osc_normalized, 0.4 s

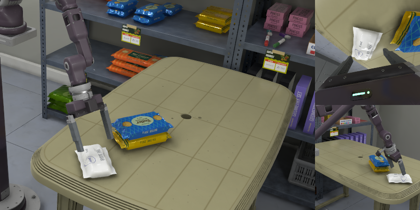R 653 -235 79, 44 -15 -88, 33 95 0, 110. Camera 1298 -1296 900, -34 81 -48, 90 43 10

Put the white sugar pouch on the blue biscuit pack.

[-0.031, 0.021, -0.042, 0.005, -0.006, -0.435, -1.00]
